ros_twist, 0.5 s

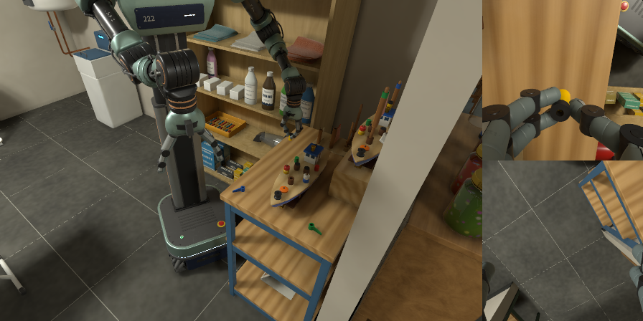R 614 -88 351, 0 0 -100, 0 100 0, 126, tips 0 -75 146, 12 74 147, -12 74 147. L 259 449 83, 3 2 -100, -87 -50 -4, 6, tips 0 13 145, 12 -10 146, -12 -10 146. Base. Camera 1173 -185 785, -73 30 -62, 39 92 0

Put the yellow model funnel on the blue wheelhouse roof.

right_twist: {linear: {x: 0.000, y: 0.000, z: 0.000}, angular: {x: 0.00, y: 0.00, z: 0.00}}
right_gripper: {position: 0.126}
right_thumb: {thumb_x: 0.000, thumb_y: 0.000, thumb_z: 0.000}
right_index: {index_x: 0.000, index_y: 0.000, index_z: 0.000}
right_middle: {middle_x: 0.000, middle_y: 0.000, middle_z: 0.000}
left_twist: {linear: {x: 0.185, y: -0.002, z: 0.127}, angular: {x: 0.00, y: 0.00, z: 0.00}}
left_gripper: {position: 0.000}
left_thumb: {thumb_x: 0.000, thumb_y: 0.000, thumb_z: 0.000}
left_index: {index_x: 0.000, index_y: 0.000, index_z: -0.002}
left_middle: {middle_x: 0.000, middle_y: 0.000, middle_z: 0.000}
cmd_vel: {linear: {x: 0.000, y: 0.000}, angular: {z: 0.000}}
